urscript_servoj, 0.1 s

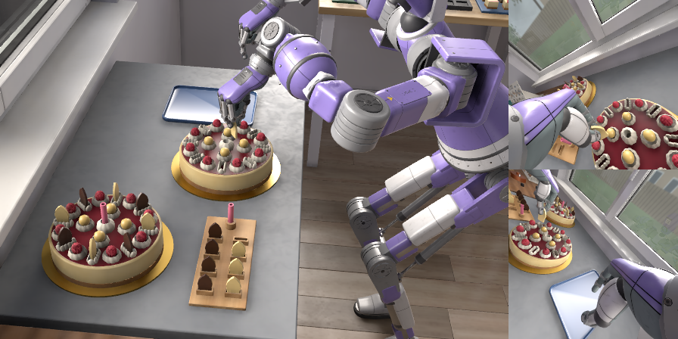R joints 137 66 -85 129 -101 74 -134, 477 -172 972, 0 0 -100, 94 34 0, 25, tips 15 19 125, 15 75 126, 6 43 74, -10 40 66. L joints 129 42 -81 111 60 -101 87, 558 150 958, -1 1 -100, -92 -40 0, 0, tips 15 -39 124, 16 -55 125, 6 -44 68, -10 -42 60. Torso joints 307. Base. Camera 678 1414 1756, -11 -80 -59, -99 10 4
servoj([2.3943, 1.1436, -1.4800, 2.2434, -1.7667, 1.2839, -2.3349]) # right
rq_move(189) # right
set_thumb([0.015, 0.019, 0.125]) # right
set_index([0.015, 0.075, 0.126]) # right
set_middle([0.006, 0.043, 0.074]) # right
set_ring([-0.010, 0.040, 0.066]) # right
servoj([2.2467, 0.7261, -1.4061, 1.9430, 1.0539, -1.7666, 1.5172]) # left
rq_move(255) # left
set_thumb([0.015, -0.039, 0.124]) # left
set_index([0.016, -0.055, 0.125]) # left
set_middle([0.006, -0.044, 0.068]) # left
set_ring([-0.010, -0.042, 0.060]) # left
set_torso([0.307])
set_base([0.000, 0.000, 0.0000])

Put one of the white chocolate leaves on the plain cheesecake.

servoj([2.3879, 1.1446, -1.4840, 2.2447, -1.7730, 1.2786, -2.3334]) # right
rq_move(190) # right
set_index([0.015, 0.074, 0.126]) # right
servoj([2.2386, 0.6618, -1.4188, 1.9404, 1.0483, -1.6838, 1.4519]) # left
rq_move(254) # left
set_thumb([0.016, -0.044, 0.122]) # left
set_index([0.017, -0.049, 0.124]) # left
set_ring([-0.010, -0.041, 0.061]) # left
set_torso([0.310])
